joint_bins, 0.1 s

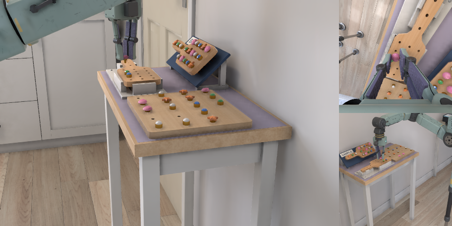R joints -2 109 -87 95 -70 91 -20, 552 407 82, 0 0 -100, 89 45 0, 18. Torso joints 544. Camera 412 -730 317, 21 92 -34, 97 -23 0

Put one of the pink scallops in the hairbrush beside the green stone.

127 129 127 127 128 129 129 0 128
